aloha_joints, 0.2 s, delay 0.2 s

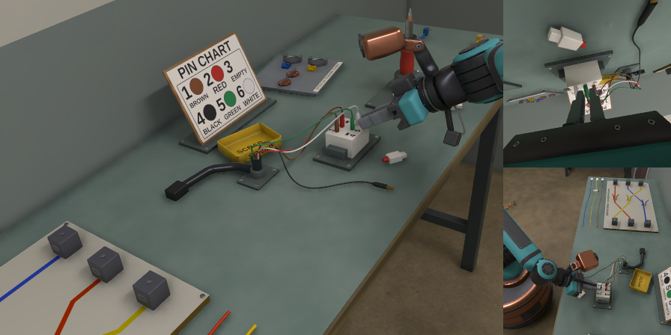R joints 39 0 120 75 38 -97, 669 -325 77, 84 8 -54, -8 100 3, 10. Camera 318 500 589, 50 -66 -56, -83 -55 -10
[0.684, -0.003, 2.099, 1.309, 0.666, -1.695, 0.09]

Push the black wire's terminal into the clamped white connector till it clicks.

[0.659, -0.019, 1.973, 0.689, 0.843, -1.209, 0.28]
